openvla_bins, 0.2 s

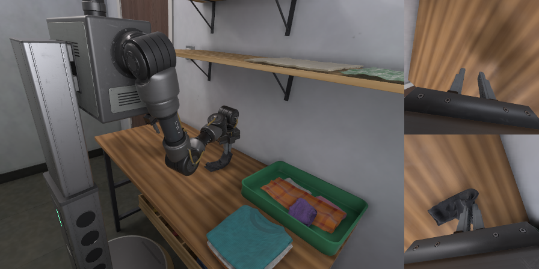R 127 83 1071, 5 82 57, 91 -27 31, 7. L -239 -30 1212, 21 75 63, -53 62 -57, 30. Base. Camera 585, 5 -91 -41

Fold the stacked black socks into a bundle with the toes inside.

118 127 121 143 125 104 14 128 128 128 128 128 128 70 128 128 128
